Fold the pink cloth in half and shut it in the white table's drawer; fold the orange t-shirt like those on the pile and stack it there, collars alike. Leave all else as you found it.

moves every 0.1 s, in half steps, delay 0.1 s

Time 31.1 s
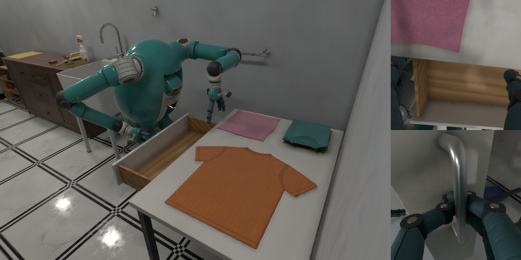C530 R433677530589536472469593521000t500500641i512497643m488501645e337601521 L520634524500600501450501413126t500575645i512426647m488426647e550579592

R492494506
hold
hold
hold
R500500500
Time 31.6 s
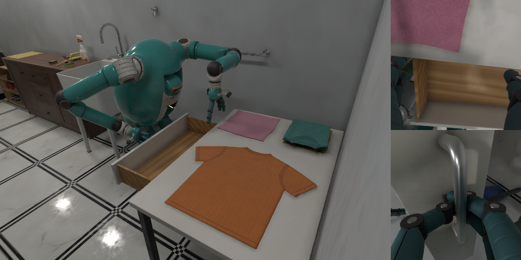C530 R433677530589536472469593521000t500500641i512497643m488501645e337601521 L520634524500600501450501413126t500575645i512426647m488426647e550579592

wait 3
R500500500
hold
hold
Rm500480487
Rt500517488i500487492m500484490
Rt500502499i500501500m500499499
Rt500488503i500512504m500510503
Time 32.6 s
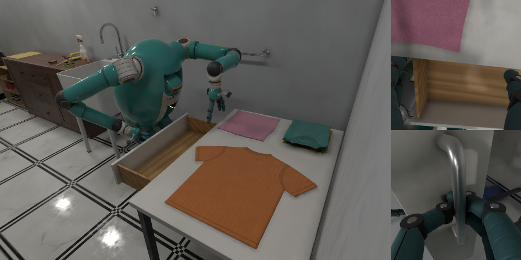C530 R433678530589536472469593521000t500500641i512497643m488500644e337601521 L520634524500600501450501413126t500575645i512426647m488426647e550579592

Rt500479503i500521503m500518502
Rt500471503i500526503m500522502
Rt500469502i500529502m500528501
Rt500473502i500521501
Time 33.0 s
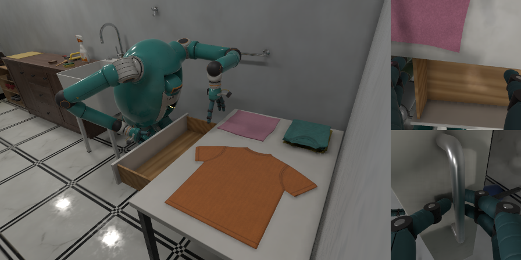C530 R432678530589537472468592521019t500481643i512518647m488518647e337601521 L520634525500600501450501413126t500575645i512426647m488426647e550579592

Rt500478501m500513500
Rt500484501
Rm500501500
Rt500494501m500500499
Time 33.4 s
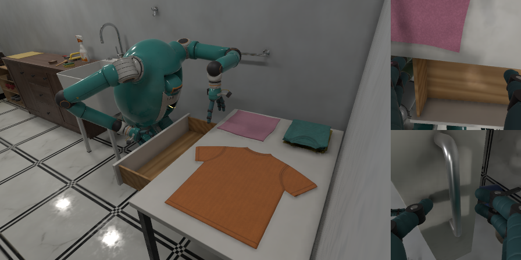C530 R433678530589537472468593521058t500459644i512534647m488534647e337601521 L520634525500600501450501413126t500575645i512426647m488426647e550579592

Rt500497501
Rt500500501i500499499m500499499
Rt500501502
Rt500502501
Rt500503501
Rt500504500
Rt500504500
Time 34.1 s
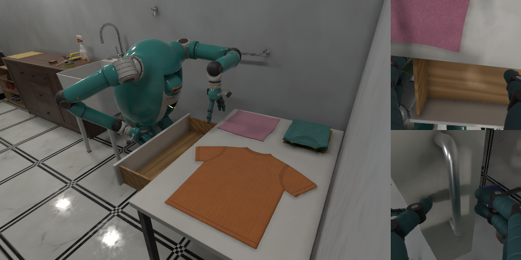C530 R433677530589536472469593521056t500460646i512533646m488533646e337601521 L520634525500600501450501413126t500575645i512426647m488426647e550579592

Rt500504500
hold
Rt500503499
Rt500501499
Rt500502499
Rt500501500
hold
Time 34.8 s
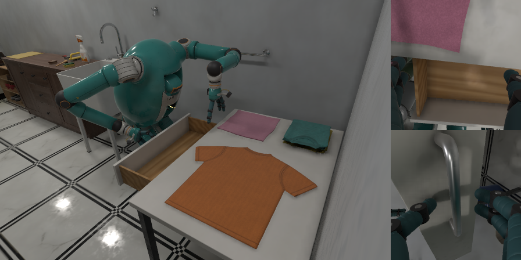C530 R433677530589536472469593521050t500466645i512533646m488533646e337601521 L520634524500600501450501413126t500575645i512426647m488426647e550579592

R498500501
R494496505
R486492508
R476490512
R468490515
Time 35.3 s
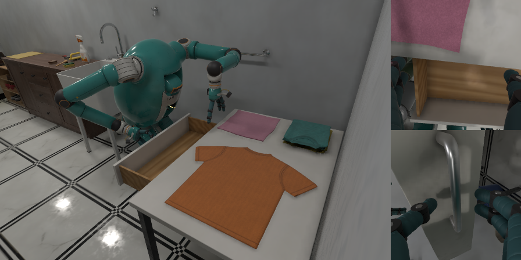C530 R430676532589537472468593521050t500466646i512533646m488533646e336599521 L520634524500600501450501413126t500575645i512426647m488426647e550579592

R466486512
R465480507499500498500
R473474498496496495500
R483470491494492489500
